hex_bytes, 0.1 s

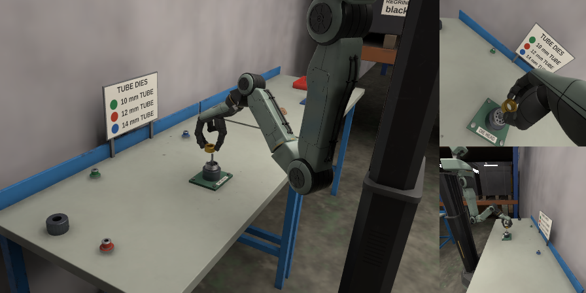R -3 543 1228, -1 100 0, -88 -1 47, 31, tips 20 30 148, 31 80 150, 8 79 150, -13 51 68. Camera 684, 2 41 91, 100 -6 0

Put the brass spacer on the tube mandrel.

7DE7ED815801802809DC5800800800800800800800800800800800800
